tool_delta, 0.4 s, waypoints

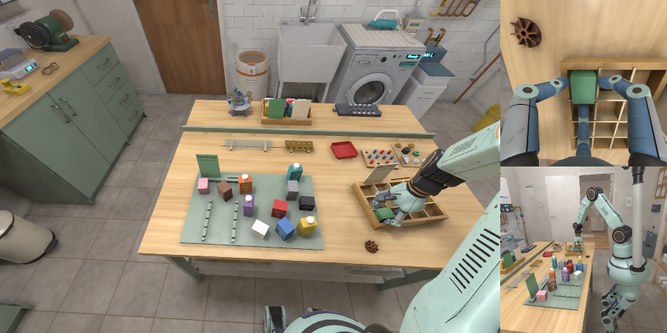R 473 631 294, -1 100 -1, 39 1 92, 51, tips 0 -34 146, 29 17 146, -29 16 146. Base. Camera 683, 0 78 62, 100 0 0

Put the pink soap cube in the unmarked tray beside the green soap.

R502499470500500500507t500496500i503502500m497502500 B500500500
